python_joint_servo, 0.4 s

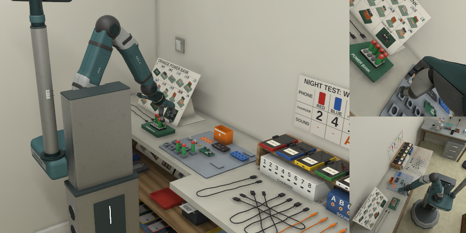R joints 81 19 133 -11 0, 146 -461 110, 1 -4 -100, 15 -99 4, 13, tips 15 27 124, 15 67 125, 6 43 74. Torso joints 665. Base. Camera -1553 620 960, 77 -51 -38, -55 -83 0
arm.servo_j([1.419, 0.329, 2.314, -0.186, 0.005])
arm.gripper.move(0.013)
arm.move_thumb(0.015, 0.027, 0.124)
arm.move_index(0.015, 0.067, 0.125)
arm.move_middle(0.006, 0.043, 0.074)
torso.move(0.665)
base.move(0.000, 0.000, 0.000)

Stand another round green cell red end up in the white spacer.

arm.servo_j([1.641, 0.270, 2.409, -0.222, -0.004])
arm.move_middle(0.006, 0.044, 0.074)
